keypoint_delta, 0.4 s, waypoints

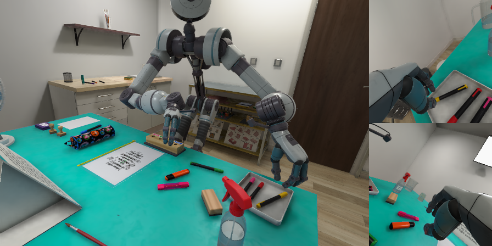R -44 344 710, -9 82 -57, -12 -57 -81, 30, tips 22 33 153, 34 83 154, 9 84 155. L 367 386 536, 0 100 1, -54 0 84, 15, tips 22 -40 153, 34 -76 154, 9 -76 155. Base. Camera 466, 2 34 94, 100 -6 0

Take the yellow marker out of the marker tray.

R499500501500503503499498496t500499500i500501500m500501500 L478542481501501504500500492t500500500i500500500m500500500 B500500500
